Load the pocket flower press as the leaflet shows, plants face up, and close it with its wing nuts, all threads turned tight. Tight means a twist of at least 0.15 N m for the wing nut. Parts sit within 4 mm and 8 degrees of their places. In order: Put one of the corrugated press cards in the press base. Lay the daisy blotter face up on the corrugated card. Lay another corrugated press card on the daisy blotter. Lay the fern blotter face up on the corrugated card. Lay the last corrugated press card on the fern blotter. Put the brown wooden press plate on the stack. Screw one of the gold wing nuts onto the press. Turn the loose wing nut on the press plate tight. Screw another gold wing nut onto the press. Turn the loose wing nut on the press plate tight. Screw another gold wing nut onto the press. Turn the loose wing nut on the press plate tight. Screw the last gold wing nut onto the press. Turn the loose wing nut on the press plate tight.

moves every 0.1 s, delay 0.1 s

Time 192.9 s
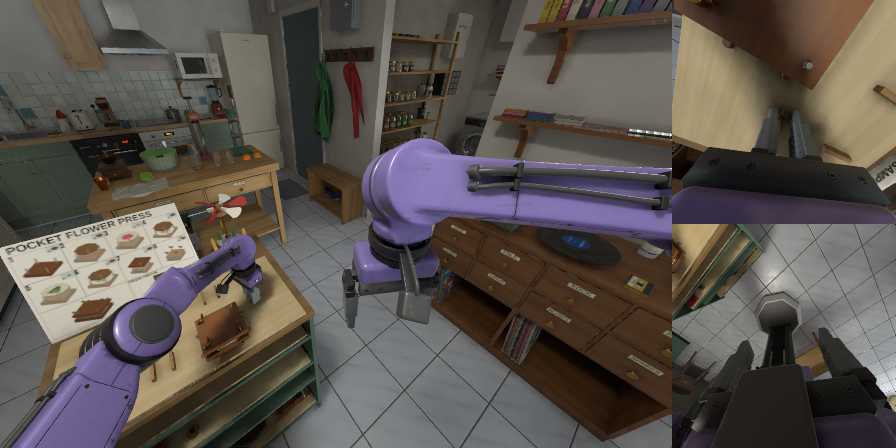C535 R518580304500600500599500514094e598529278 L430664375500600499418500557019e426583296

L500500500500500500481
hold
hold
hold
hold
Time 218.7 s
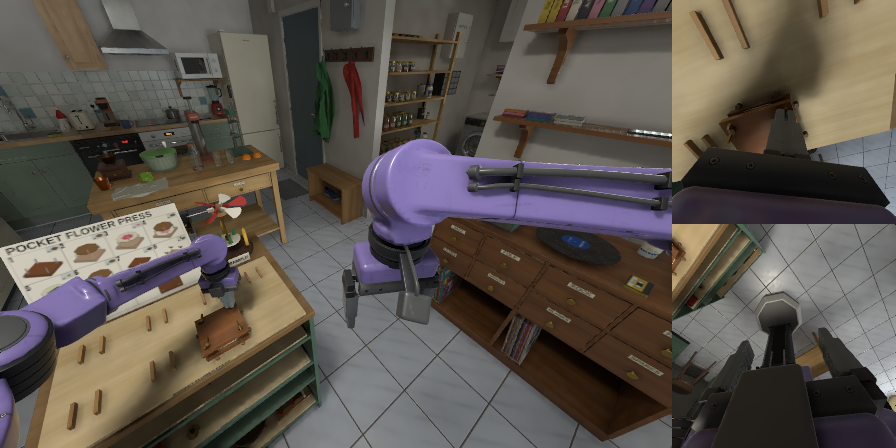C535 R518581304500600500599500514094e598529278 L418653362500600500600500502002e397574284

L500501499500543500500
L500501499500524500500
hold
hold
hold
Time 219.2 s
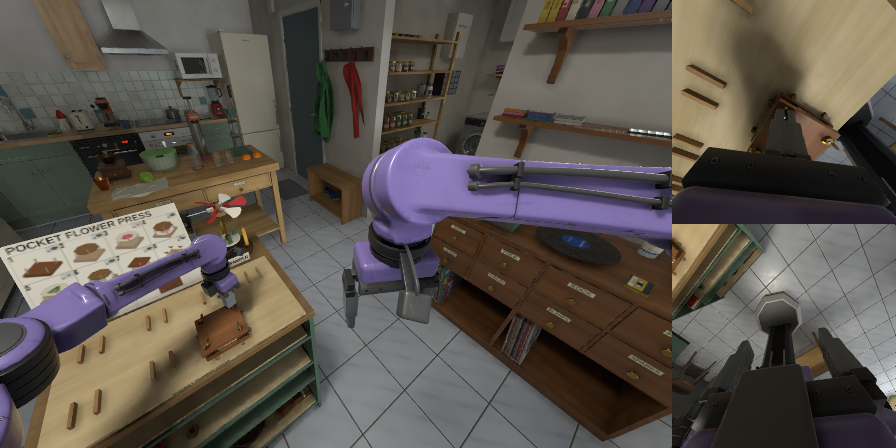C535 R518580304500600500599500514094e598529278 L418652362500600500584500446002e396577283

hold
L500501499499498500540
L500501499499493500500
L500500500500480500500
L500499500500464500500e501497501
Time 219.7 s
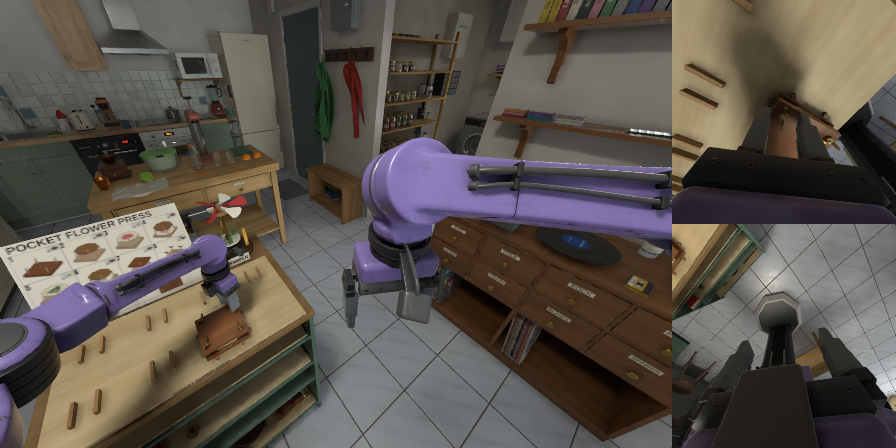C535 R518580304500600500599500514094e598529278 L418653361500600499586500449042e396576284

L501499500500447500500
L501500500500433500500
L500499500500425501500
L499499500500421501500e505489503
L499499500500420501500
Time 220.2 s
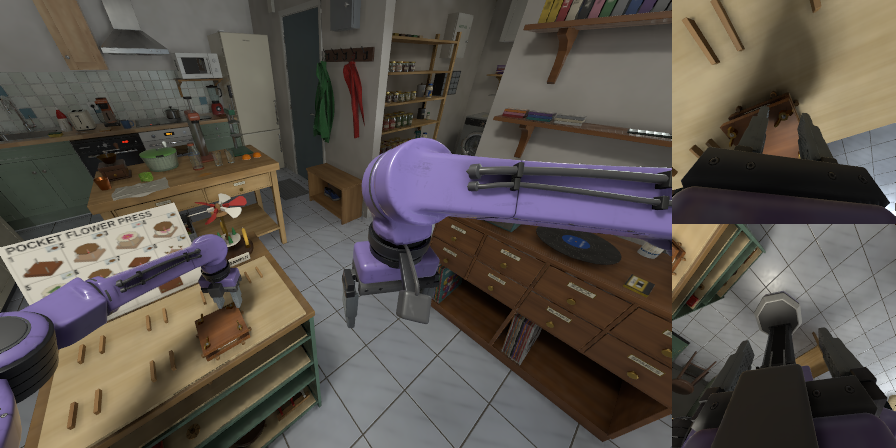C535 R518580304500600500599500514094e598529278 L419653362500600499596500527042e398572284

L500500500500420500500
L500500500500420500500
L500500500500420500500e508487503
L500499500500420501500
L500500500500424501460
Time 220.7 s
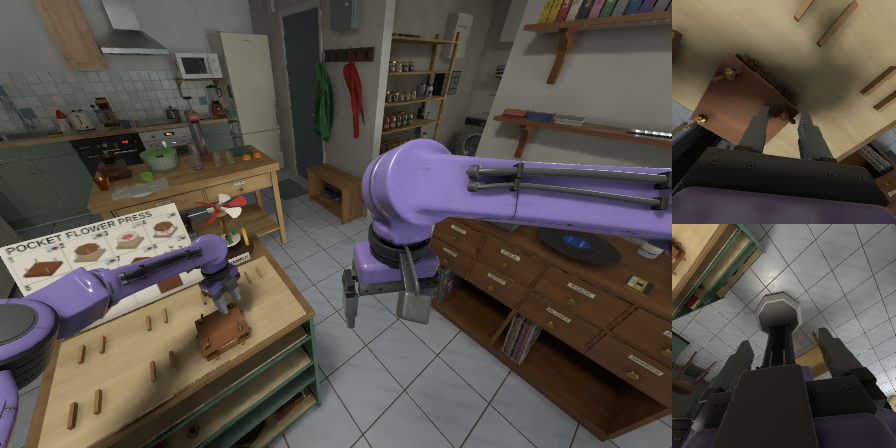C535 R518580304500600500599500514094e598529278 L418653362500600499517500598042e400568285

L500499500500445501460
L500500500500469500460
hold
L500500500500500500500
L500500500500522500500e495506498
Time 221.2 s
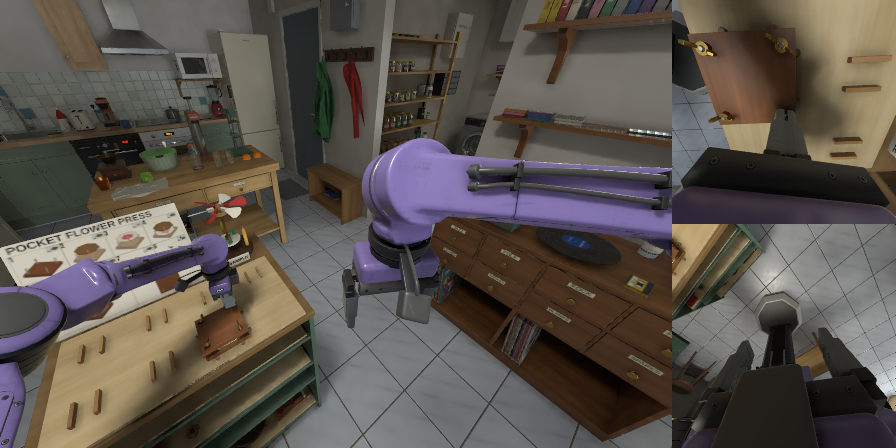C535 R518580304500600500599500514094e598529278 L418653362500600499459500591002e403565286

L500500500500544500500
L500500500500561500500
L500500500500569499500
L500500500500571499500e491513497
L500501500500569499500
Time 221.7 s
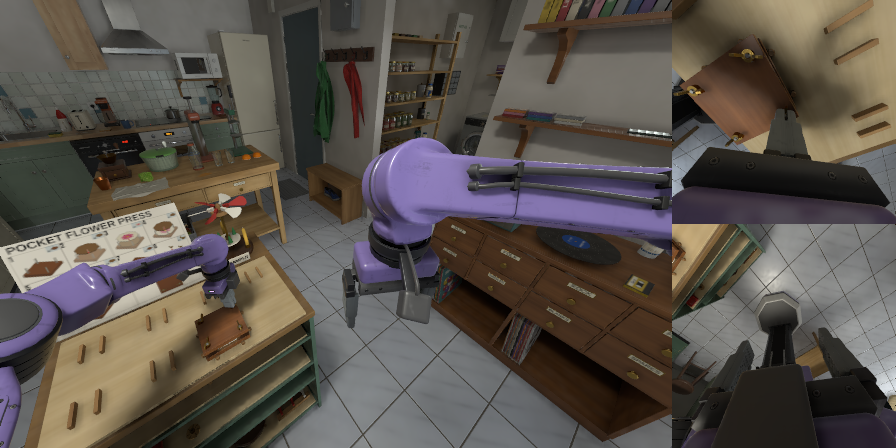C535 R518580304500600500599500514094e598529278 L418652362500600499514501599002e400567286

L500500500500557499500
L500500500500542499500
L500500500500524499500
hold
L500500500500504500500
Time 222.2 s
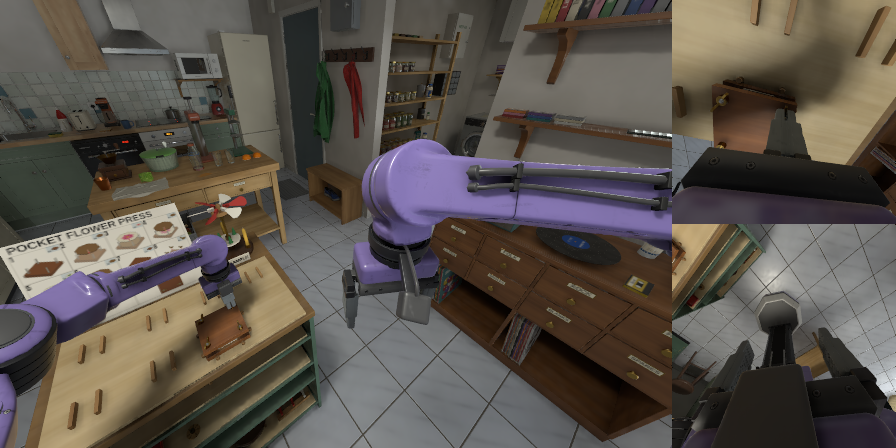C535 R518581304500600500599500514094e598529278 L418653362500600500578500562002e398571285

hold
hold
hold
L500500500499515500500
L500500500500529500500e497508500
L500500500500541500500
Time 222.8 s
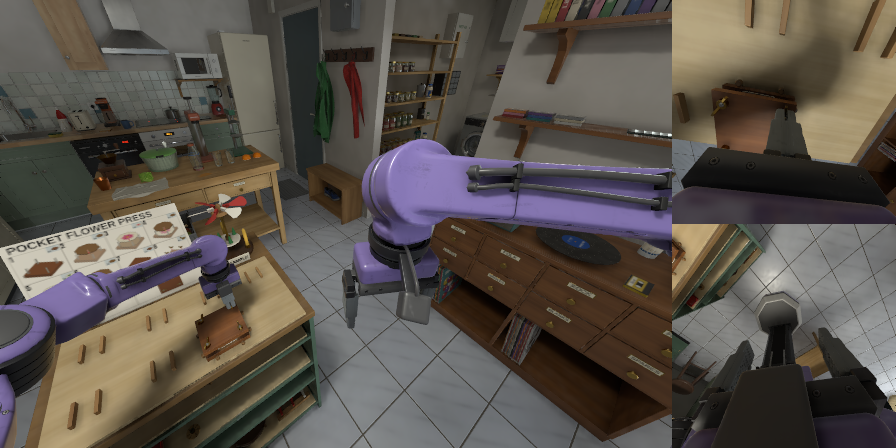C535 R518581304500600500599500514094e598529278 L418653362500600500581500559002e398571285

L500500500500544499500
L500500500500540499500
L500500500499532499500
L500500500499521500500
hold
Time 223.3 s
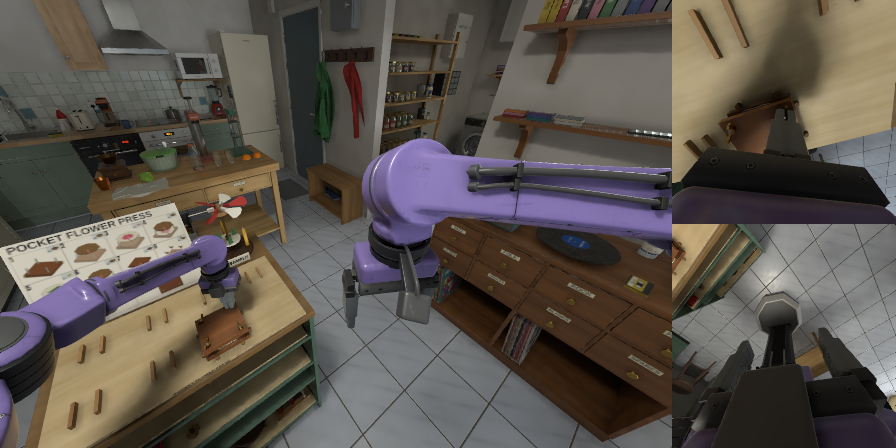C535 R518580304500600500599500514094e598529278 L418653361500600500600500509002e396574284

hold
L500500500500502500500
hold
hold
hold
L500500501500501500514
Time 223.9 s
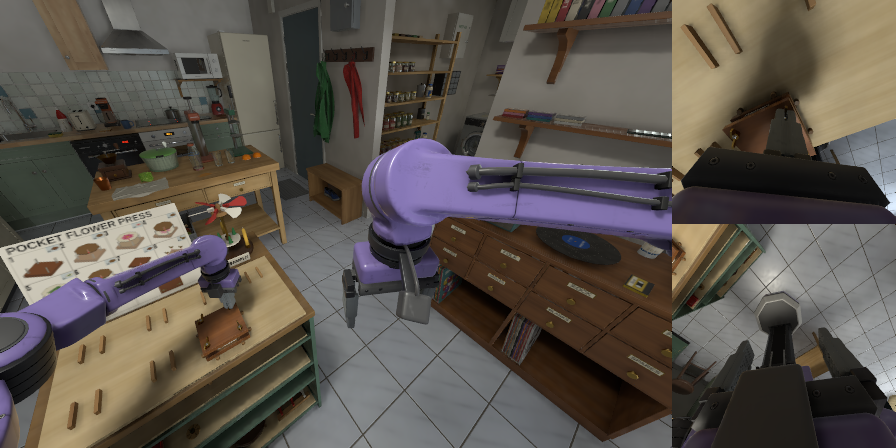C535 R518580304500600500599500514094e598529278 L418653361500600500600500500002e396574284

hold
hold
hold
L501495499500499500500
L501485498500496500500
L502472497500487500500
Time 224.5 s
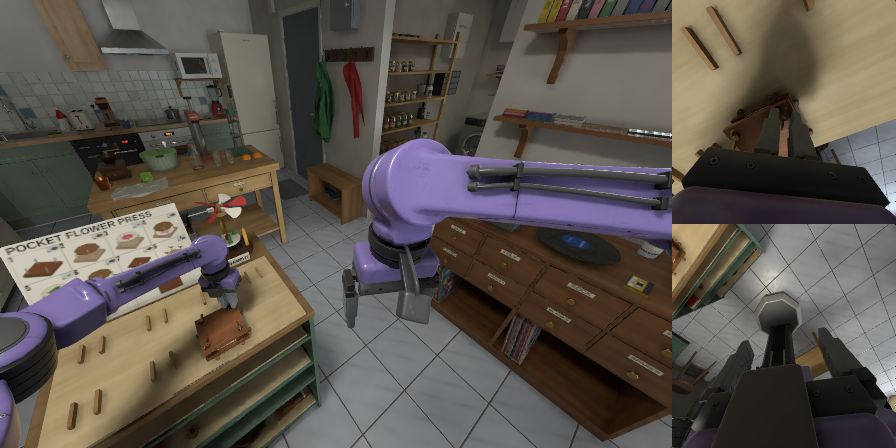C535 R518580304500600500599500514094e598529278 L418652361500600500600500500016e396574284

L504460495500475500500e495480494
L505452493500464500506
L507447492500458500500
L506451492499460500507
L505460493499467500500
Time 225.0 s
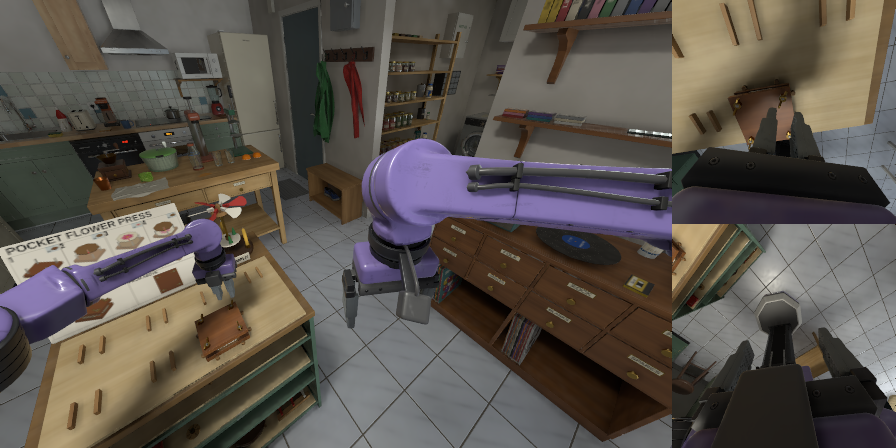C535 R518581304500600500599500514094e598529278 L420635359500600500592500539027e395563280

L504472495499476500500
L502482497500485500500
L501490498500492500500
hold
L500499500499499500503
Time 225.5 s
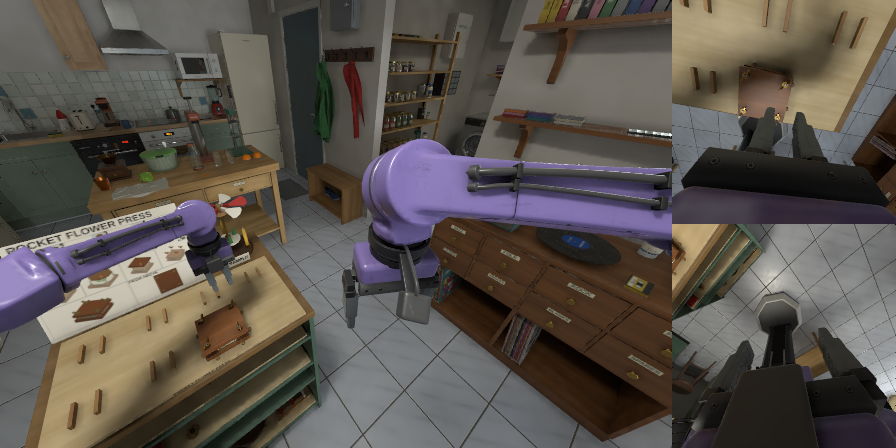C535 R518581304500600500599500514094e598529278 L421626358500600500578500563028e395558279

L500500500
hold
L500500500500500500500
hold
hold
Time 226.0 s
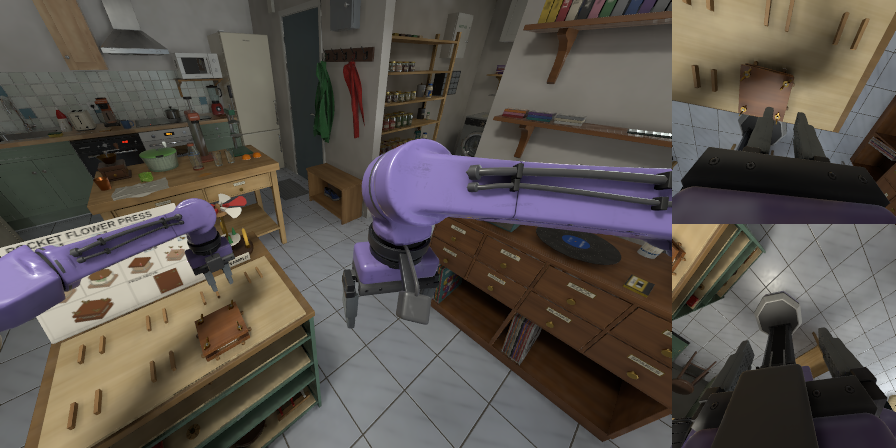C535 R518581304500600500599500514094e598529278 L421625358500600499577500563031e396558279

hold
hold
hold
hold
hold
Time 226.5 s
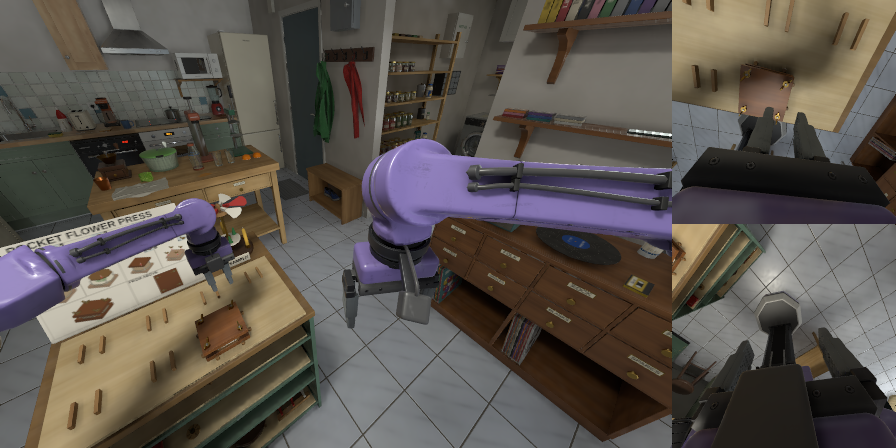C535 R518581304500600500599500514094e598529278 L421625358500600499577500563031e396558279

done
